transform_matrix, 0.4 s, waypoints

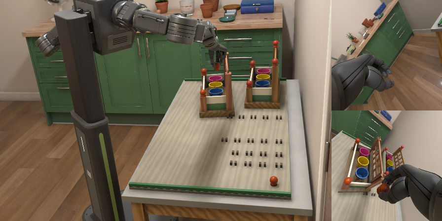R 404 -301 298, -1 1 -100, 95 31 -1, 20, tips 12 22 104, 20 54 105, 5 56 105, -9 35 47, -18 35 43. L 240 495 249, -1 3 -100, -90 -43 -1, 16, tips 12 -25 105, 20 -53 106, 5 -54 105, -8 -34 56, -18 -33 50. Base. Camera -662 -1671 910, 45 79 -43, 84 -54 -10
right matrix: -0.312 0.950 -0.012 0.404 0.950 0.312 0.008 -0.301 0.011 -0.009 -1.000 0.298; gripper: 0.020; thumb: 0.012 0.022 0.104; index: 0.020 0.054 0.105; middle: 0.005 0.056 0.105; ring: -0.009 0.035 0.047; little: -0.018 0.035 0.043
left matrix: 0.430 -0.903 -0.008 0.240 -0.902 -0.430 0.029 0.495 -0.030 -0.006 -1.000 0.249; gripper: 0.016; thumb: 0.012 -0.025 0.105; index: 0.020 -0.053 0.106; middle: 0.005 -0.054 0.105; ring: -0.008 -0.034 0.056; little: -0.018 -0.033 0.050
base: 0.000 0.000 0.000

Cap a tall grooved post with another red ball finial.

right matrix: -0.336 0.942 -0.008 0.519 0.942 0.336 0.005 -0.190 0.008 -0.005 -1.000 0.302; gripper: 0.005; thumb: 0.015 0.043 0.097; index: 0.019 0.044 0.102; middle: 0.005 0.047 0.101
left matrix: 0.430 -0.903 -0.007 0.241 -0.902 -0.430 0.029 0.495 -0.029 -0.006 -1.000 0.248; gripper: 0.015; middle: 0.004 -0.054 0.105; ring: -0.008 -0.034 0.055
